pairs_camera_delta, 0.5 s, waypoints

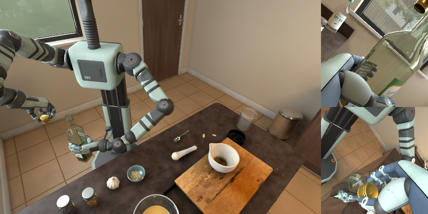R -453 40 699, -3 78 62, 72 -41 56, 26, tips 13 19 104, 20 57 105, 5 58 105, -8 36 47. L -401 156 855, -84 -38 38, 54 -51 67, 55, tips 12 -5 105, 18 -73 105, 3 -71 105, -11 -73 102. Camera 794, 3 -78 -62

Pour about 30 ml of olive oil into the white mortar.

R: position x=+43 y=+53 z=+13 rotation rx=-1.7 ry=+45.2 rz=+35.3 grip=-14 thumb thumb_x=+1 thumb_y=+13 thumb_z=-3 index index_x=-1 index_y=-6 index_z=-1 middle middle_x=+0 middle_y=-7 middle_z=-2 ring ring_x=+0 ring_y=+0 ring_z=+0 | L: position x=+110 y=-47 z=-13 rotation rx=-0.3 ry=-9.5 rz=-10.4 grip=-15 thumb thumb_x=+2 thumb_y=-29 thumb_z=-2 index index_x=+0 index_y=+24 index_z=-3 middle middle_x=+1 middle_y=+13 middle_z=-3 ring ring_x=+0 ring_y=+7 ring_z=+0
